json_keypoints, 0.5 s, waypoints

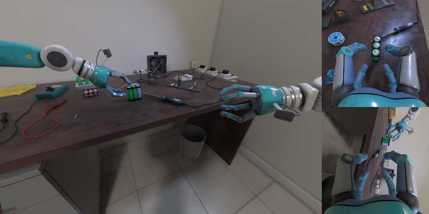R 524 37 827, -13 94 -31, 68 31 66, 51, tips 0 -32 123, 33 0 123, 0 32 124, -32 0 123. L 462 419 832, 74 -33 -58, 8 -82 57, 61, tips 0 37 123, 37 0 123, 0 -37 124, -37 0 123. Camera 155 47 991, 74 45 -49, 52 -86 0
{"right": {"points": [539.6, -76.2, 864.3, 500.0, 25.7, 803.2, 548.4, 48.0, 850.6], "thumb": [0.0, -32.5, 123.2], "index": [32.7, 0.0, 123.3], "middle": [0.0, 32.2, 123.5], "ring": [-32.4, 0.0, 123.3]}, "left": {"points": [372.5, 459.3, 902.1, 465.0, 386.4, 855.5, 458.5, 452.3, 809.4], "thumb": [0.0, 37.2, 123.3], "index": [36.9, 0.0, 123.4], "middle": [0.0, -36.8, 123.5], "ring": [-36.7, 0.0, 123.4]}}

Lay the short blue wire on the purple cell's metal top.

{"right": {"points": [539.7, -76.2, 864.3, 500.1, 25.6, 803.1, 548.5, 48.0, 850.6], "thumb": [0.0, -32.4, 123.2], "index": [33.1, 0.0, 123.2], "middle": [0.0, 32.3, 123.5], "ring": [-32.9, 0.0, 123.2]}, "left": {"points": [348.3, 469.8, 958.6, 440.7, 396.5, 912.4, 434.3, 463.0, 865.8], "thumb": [0.0, 37.4, 123.2], "index": [37.4, 0.0, 123.4], "middle": [0.0, -37.5, 123.6], "ring": [-37.2, 0.0, 123.5]}}
